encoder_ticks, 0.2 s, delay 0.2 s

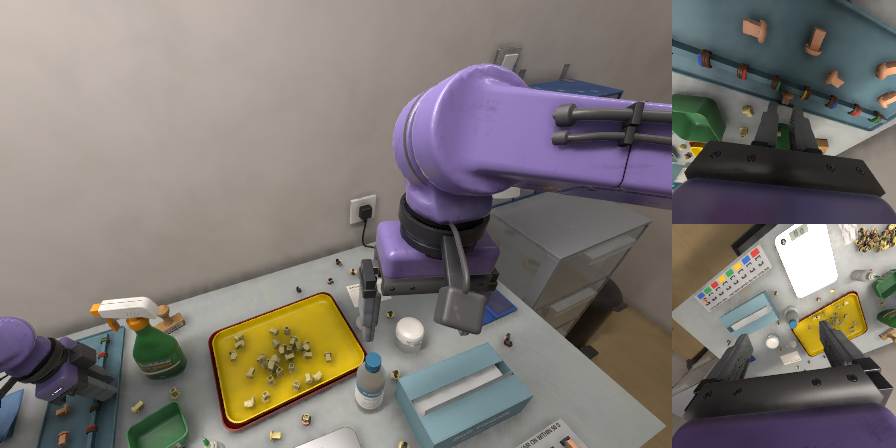R joints 152 39 68 116 -5 -110 102, 341 -107 376, 0 0 -100, 0 100 0, 94. L joints 112 83 48 99 -58 -69 -32, 470 424 41, 15 -26 -96, 87 50 0, 20. Torso joints 688. Base. Camera 137 -6 668, 80 -6 -60, -7 -100 0
3777,2495,2818,3370,1990,802,3214,94,3324,2995,2593,3178,1393,1268,1682,20,688,0,0,2048

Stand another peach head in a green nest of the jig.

3776,2494,2818,3370,1990,802,3214,94,3312,2978,2592,3161,1414,1271,1625,20,688,0,0,2048
